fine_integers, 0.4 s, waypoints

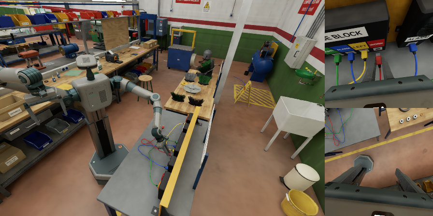R 455 -382 631, 0 0 -100, 0 -100 0, 128. L 816 279 72, 45 21 -87, 42 -91 0, 21. Base. Camera 1352 -376 1210, -57 57 -59, 68 73 5
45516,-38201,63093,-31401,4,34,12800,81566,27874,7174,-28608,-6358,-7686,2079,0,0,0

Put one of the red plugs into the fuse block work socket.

45500,-38196,63098,-31405,3,25,12800,82890,28504,7155,-28602,-6358,-7679,0,0,4,-2
